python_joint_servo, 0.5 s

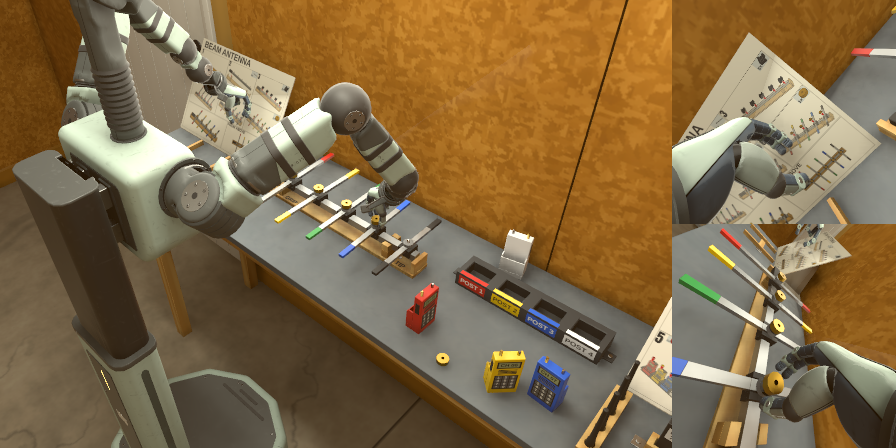R joints 128 22 -14 98 -38 -19 -73, 498 -259 95, 1 0 -100, 47 88 1, 36, tips 13 15 105, 20 64 105, 5 64 105, -8 34 55. L joints 147 17 -4 118 2 8 -17, 514 278 166, -1 0 -100, -100 -1 1, 37, tips 13 -14 104, 20 -64 106, 5 -64 105, -9 -34 56. Torso joints 782. Base. Camera -380 -960 1031, 55 53 -65, 68 -73 -2
right.servo_j([2.229, 0.385, -0.251, 1.716, -0.671, -0.334, -1.270])
right.gripper.move(0.036)
right.move_thumb(0.013, 0.015, 0.105)
right.move_index(0.020, 0.064, 0.105)
right.move_middle(0.005, 0.064, 0.105)
right.move_ring(-0.008, 0.034, 0.055)
left.servo_j([2.573, 0.294, -0.074, 2.051, 0.038, 0.134, -0.292])
left.gripper.move(0.037)
left.move_thumb(0.013, -0.014, 0.104)
left.move_index(0.020, -0.064, 0.106)
left.move_middle(0.005, -0.064, 0.105)
left.move_ring(-0.009, -0.034, 0.056)
torso.move(0.782)
base.move(0.000, 0.000, 0.000)

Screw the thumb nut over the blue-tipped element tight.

right.servo_j([1.902, 0.346, -0.094, 1.063, -1.035, -1.203, -1.674])
right.move_ring(-0.009, 0.033, 0.055)
left.servo_j([2.575, 0.294, -0.075, 2.053, 0.038, 0.135, -0.293])
left.gripper.move(0.036)
left.move_thumb(0.013, -0.015, 0.105)
left.move_middle(0.005, -0.064, 0.106)
